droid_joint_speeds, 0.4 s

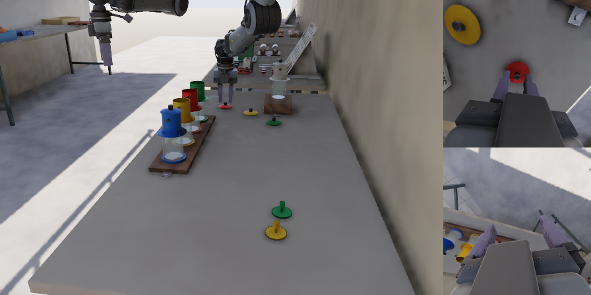R joints 19 -7 -40 82 33 -103 7, 463 6 241, 0 0 -100, 0 -100 0, 94. L joints -2 14 -94 86 11 -72 146, 8 -39 39, 0 0 -100, 89 -46 0, 32. Torso joints 698. Base. Camera 544 1311 469, -33 -85 -41, -93 36 0

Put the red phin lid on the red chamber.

[0.00, 0.00, 0.00, 0.00, 0.00, 0.00, 0.00, 0.00, -0.02, -0.03, 0.03, -0.12, -0.01, 0.08, -0.01, 0.66, 0.000, 0.000, 0.000, 0.000]
